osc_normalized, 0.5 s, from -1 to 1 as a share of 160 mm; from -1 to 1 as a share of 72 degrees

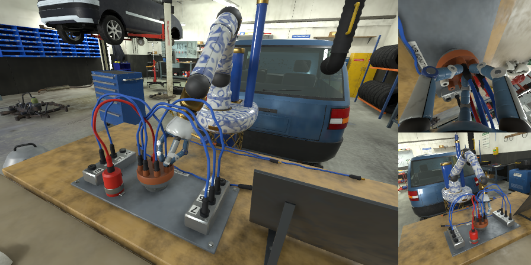R 634 29 118, 35 -23 -91, 77 -47 42, 15, tips 0 -12 142, 13 11 144, -14 10 144. Base. Camera 1044 318 432, -84 -37 -39, -42 91 3

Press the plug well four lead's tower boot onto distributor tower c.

[-0.157, 0.097, 0.093, 0.000, 0.000, 0.000, 0.81, 0.000, 0.000, 0.000, 0.000, 0.000, 0.000, 0.000, 0.000, 0.000, 0.000, 0.000, 0.000]
